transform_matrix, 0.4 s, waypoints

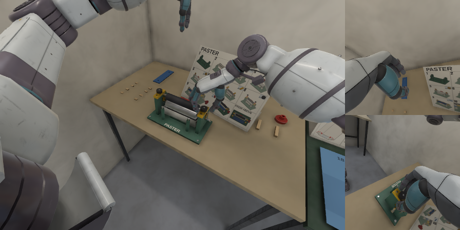R 604 288 953, 0 0 -100, -62 78 0, 39, tips 22 28 153, 34 88 154, 9 87 154. L 775 591 1170, 0 0 -100, -82 -57 0, 43, tips 22 -26 153, 34 -90 154, 9 -89 154. Base. Head 47 45. Camera 205 59 1348, 48 52 -71, 73 -69 0
right matrix: -0.785 -0.620 -0.004 0.604 -0.620 0.785 0.003 0.288 0.002 0.005 -1.000 0.953; gripper: 0.039; thumb: 0.022 0.028 0.153; index: 0.034 0.088 0.154; middle: 0.009 0.087 0.154
left matrix: 0.572 -0.820 0.000 0.775 -0.820 -0.572 0.000 0.591 0.000 0.000 -1.000 1.170; gripper: 0.043; thumb: 0.022 -0.026 0.153; index: 0.034 -0.090 0.154; middle: 0.009 -0.089 0.154
base: 0.000 0.000 0.000
head: 0.816 0.785

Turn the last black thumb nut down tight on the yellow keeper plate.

right matrix: -0.786 -0.619 -0.005 0.605 -0.619 0.786 0.003 0.289 0.002 0.006 -1.000 0.953; gripper: 0.024; thumb: 0.022 0.035 0.153; index: 0.034 0.079 0.154; middle: 0.009 0.079 0.154
left matrix: 0.572 -0.820 0.000 0.776 -0.820 -0.572 0.000 0.591 0.000 0.000 -1.000 1.169; gripper: 0.042; thumb: 0.022 -0.027 0.153; index: 0.033 -0.090 0.154; middle: 0.009 -0.089 0.155
